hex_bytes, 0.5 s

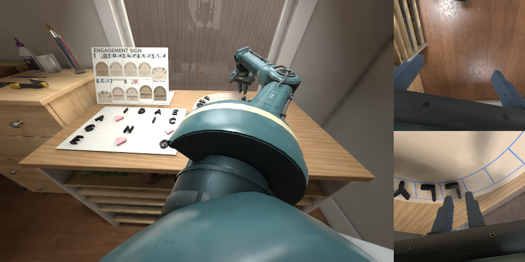R 269 316 736, 28 92 27, -71 1 70, 21. L -386 60 -143, 0 100 0, -31 0 -95, 110. Base. Head -72 40. Camera 1196, 0 64 76, 100 0 0

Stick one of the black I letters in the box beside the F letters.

D65B3D57E76E7EC67DD01800800800800800800000800800800800800
